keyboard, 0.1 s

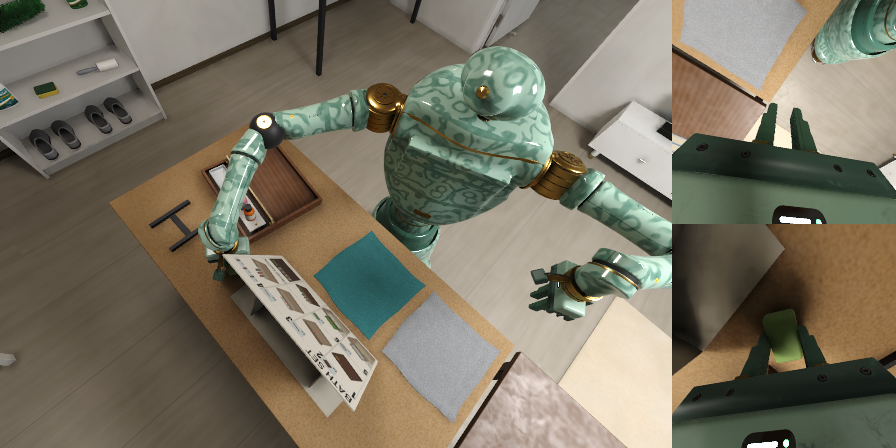R -215 914 332, -1 100 0, -98 0 -20, 39. L 543 693 180, 0 100 0, 40 -1 92, 20. Base. Camera 1745, 9 88 46, 100 -10 0

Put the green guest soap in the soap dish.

R> a5 r12 w7 q1 x6
